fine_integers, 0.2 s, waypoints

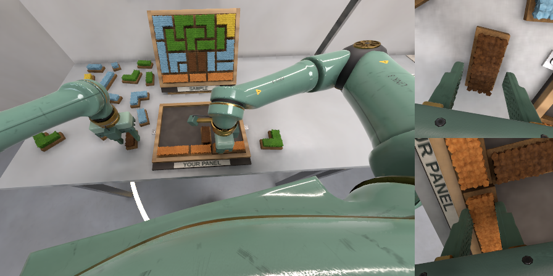R 344 -109 37, 0 -1 -100, 99 -17 0, 29. L 457 210 24, 0 1 -100, -1 -100 -1, 50. Base. Head -14 61. Camera 150 -15 477, 47 -11 -88, -24 -97 0
34407,-10880,3666,24029,20199,-113,2898,45669,21024,2370,-31357,216,71,5000,0,0,0,-2385,10673

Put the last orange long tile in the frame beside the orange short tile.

34323,-10848,3357,24032,20191,-112,0,45669,21034,2367,-31356,215,66,5000,-3,-1,-1,-2385,10673
